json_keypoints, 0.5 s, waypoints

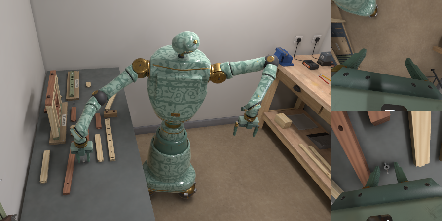R 528 -516 858, 0 0 -100, -20 98 0, 39. L 310 422 928, 0 0 -100, 1 100 0, 110. Base. Camera 1583 -132 2021, -80 4 -60, -1 100 7
{"right": {"points": [529.0, -515.4, 978.4, 534.3, -544.7, 858.4, 522.6, -486.5, 858.3]}, "left": {"points": [309.4, 421.9, 1048.4, 310.1, 487.4, 928.6, 309.5, 357.4, 928.1]}, "base": [0.0, 0.0, 0.000]}

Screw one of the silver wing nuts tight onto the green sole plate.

{"right": {"points": [529.1, -515.2, 974.4, 530.4, -525.6, 854.4, 526.5, -505.6, 854.3]}, "left": {"points": [310.4, 422.4, 1048.3, 310.3, 487.4, 928.4, 310.5, 357.4, 928.3]}, "base": [0.0, 0.1, 0.000]}
